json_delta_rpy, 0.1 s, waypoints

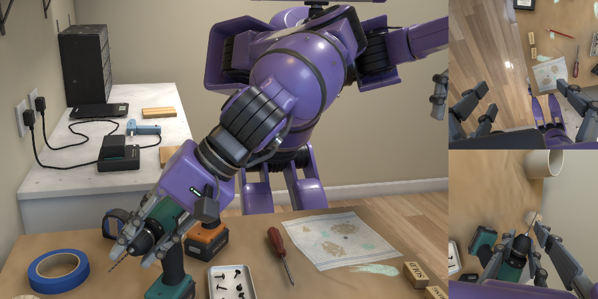R 679 -461 190, -10 -64 -77, -18 -74 64, 34. L 581 125 323, 0 0 -100, 0 -100 0, 128. Camera 1222 -433 545, -92 16 -36, 17 98 0

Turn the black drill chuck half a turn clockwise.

{"right": {"position": {"x": -1.0, "y": -0.6, "z": 2.3}, "rotation": {"roll": 11.5, "pitch": -6.7, "yaw": -0.8}, "grip": 0.25}, "left": {"position": {"x": -0.1, "y": -0.3, "z": 1.2}, "rotation": {"roll": 0.0, "pitch": -0.1, "yaw": 0.0}}}
